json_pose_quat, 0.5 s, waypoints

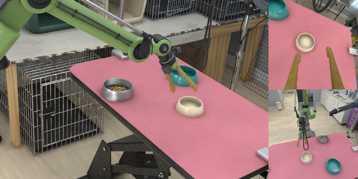R 981 -204 143, 52 -18 -84, 34 -85 39, 96. Camera -240 -1421 1071, 54 69 -49, 81 -58 8
{"arm": {"position": [0.981, -0.204, 0.143], "rotation": [0.153, 0.932, 0.223, 0.240], "gripper": 0.096}}

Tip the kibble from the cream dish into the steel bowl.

{"done": true}
